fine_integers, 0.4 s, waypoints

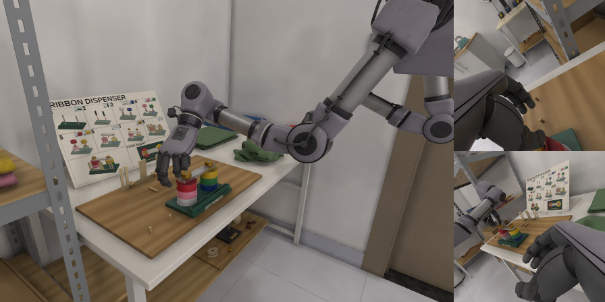R 271 -42 175, -30 81 -50, 94 34 0, 29, tips 15 25 125, 22 69 126, 5 69 125, -13 70 122, -33 70 109. L 487 443 119, 0 0 -100, 17 -98 0, 38, tips 19 -24 124, 23 -77 126, 5 -77 125, -11 -40 66, -27 -37 59. Base. Camera 16 890 437, 52 -78 -35, -82 -57 3
27058,-4233,17457,-12491,-17862,-7248,2936,1488,2476,12467,2245,6908,12550,500,6917,12510,-1283,7003,12178,-3293,7022,10926,48704,44285,11902,31287,2731,-19,3791,1858,-2392,12382,2315,-7666,12593,500,-7701,12546,-1129,-3989,6589,-2701,-3741,5909,0,0,0

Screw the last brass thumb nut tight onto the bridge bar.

27054,-4214,17446,-12487,-17863,-7249,2941,1478,2474,12507,2221,6929,12553,500,6836,12475,-1320,7012,12183,-3308,7070,10924,50729,42479,11985,31296,2750,22,4577,1585,-1665,12462,2303,-7648,12583,500,-7637,12550,-1135,-3988,6599,-2738,-3722,5838,-23,1,4
